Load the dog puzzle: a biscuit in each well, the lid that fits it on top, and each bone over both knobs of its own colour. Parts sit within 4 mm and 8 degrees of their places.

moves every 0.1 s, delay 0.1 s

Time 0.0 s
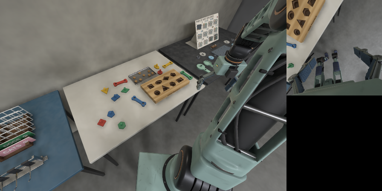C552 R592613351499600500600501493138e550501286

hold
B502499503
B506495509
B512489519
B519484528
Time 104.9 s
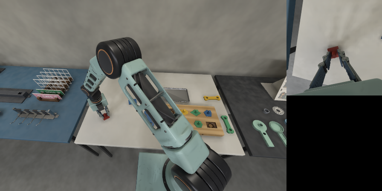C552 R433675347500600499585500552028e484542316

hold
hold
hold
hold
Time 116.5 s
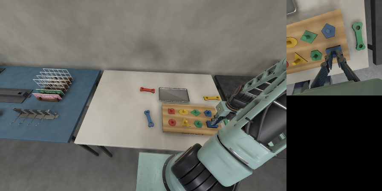C552 R612664328500600500600500494015e585519293

hold
R499502499499501500500
R499504499497501499500
R499505500
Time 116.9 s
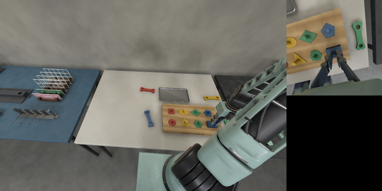C552 R612665327500600498600500493015e584519293

R499505501499500500500
R500505500
R500505500
hold
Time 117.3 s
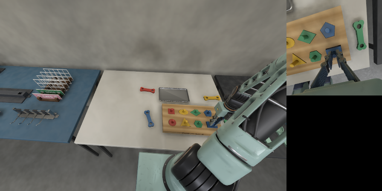C552 R612667328501600497600499493015e585521296

hold
hold
hold
R499493499
R499487499
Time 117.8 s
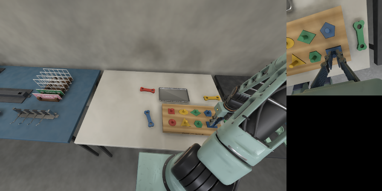C552 R612667328501600497600499493015e585521296

R500487500
R501490501
R501494500
R500498500
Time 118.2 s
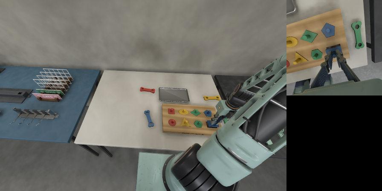C552 R612662327501600497600499493015e582518293

hold
hold
R500505500
R500510500
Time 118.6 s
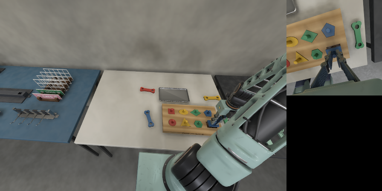C552 R612663327500600497600499493015e583518294

R500513500
R500513500
R500509500
hold
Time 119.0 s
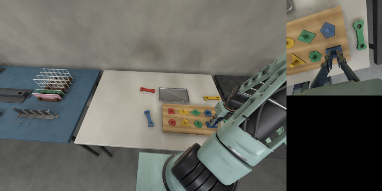C552 R612668328501600497600499493015e584521296

hold
hold
R499493500
R499487500
R499486500
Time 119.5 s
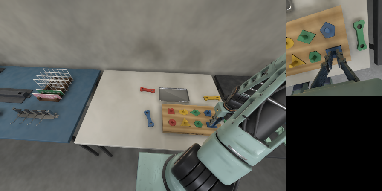C552 R612667327501600497600499493015e584521296

R501489500
R501494500
hold
hold
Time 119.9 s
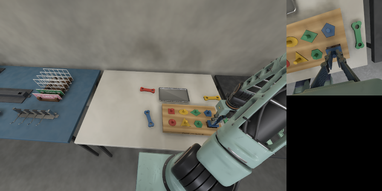C552 R612662327501600497600499493015e582518294

R500505500499499501500
R500510500498499501500
R500513500498500501500
R500511500
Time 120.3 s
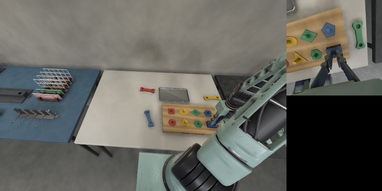C552 R612665327499600495600500494015e584521296

R500507500
hold
hold
R501497500
